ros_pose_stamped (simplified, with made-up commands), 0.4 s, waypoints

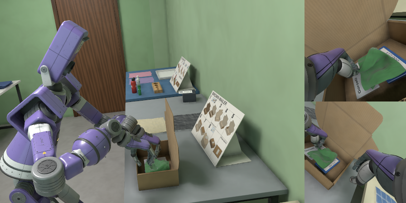R 449 -217 163, 9 2 -100, 98 19 9, 24, tips 15 27 124, 21 67 126, 4 66 125, -12 67 122. L 507 12 51, 4 0 -100, -100 -1 -4, 0, tips 12 -46 123, 21 -50 126, 2 -48 125, -13 -47 122. Base. Camera 456 -1231 779, 5 94 -33, 99 -8 -9
right_pose: {position: {x: 0.4487, y: -0.2168, z: 0.1632}, orientation: {x: 0.635, y: 0.771, z: 0.036, w: 0.026}}
right_gripper: {position: 0.0241}
right_thumb: {thumb_x: 0.0152, thumb_y: 0.0273, thumb_z: 0.1243}
right_index: {index_x: 0.0207, index_y: 0.0665, index_z: 0.1258}
right_middle: {middle_x: 0.0041, middle_y: 0.0664, middle_z: 0.1253}
right_ring: {ring_x: -0.0124, ring_y: 0.0670, ring_z: 0.1219}
left_pose: {position: {x: 0.5069, y: 0.0124, z: 0.0505}, orientation: {x: -0.709, y: 0.705, z: -0.015, w: 0.017}}
left_gripper: {position: 0.0000}
left_thumb: {thumb_x: 0.0123, thumb_y: -0.0456, thumb_z: 0.1233}
left_index: {index_x: 0.0210, index_y: -0.0499, index_z: 0.1255}
left_middle: {middle_x: 0.0020, middle_y: -0.0480, middle_z: 0.1253}
left_ring: {ring_x: -0.0126, ring_y: -0.0472, ring_z: 0.1219}
base: {forward: 0.0000, left: 0.0000, turn_left: 0.000}

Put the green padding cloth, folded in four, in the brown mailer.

right_pose: {position: {x: 0.4487, y: -0.2168, z: 0.1632}, orientation: {x: 0.636, y: 0.771, z: 0.036, w: 0.026}}
right_gripper: {position: 0.0242}
right_thumb: {thumb_x: 0.0151, thumb_y: 0.0269, thumb_z: 0.1242}
right_index: {index_x: 0.0211, index_y: 0.0661, index_z: 0.1259}
right_middle: {middle_x: 0.0041, middle_y: 0.0668, middle_z: 0.1251}
right_ring: {ring_x: -0.0124, ring_y: 0.0667, ring_z: 0.1221}
left_pose: {position: {x: 0.5210, y: 0.0124, z: 0.0529}, orientation: {x: -0.708, y: 0.703, z: -0.048, w: 0.048}}
left_thumb: {thumb_x: 0.0192, thumb_y: -0.0737, thumb_z: 0.1081}
left_index: {index_x: 0.0189, index_y: -0.0297, index_z: 0.1157}
left_middle: {middle_x: 0.0046, middle_y: -0.0394, middle_z: 0.1207}
left_ring: {ring_x: -0.0126, ring_y: -0.0473, ring_z: 0.1219}
base: {forward: -0.0001, left: 0.0000, turn_left: 0.000}
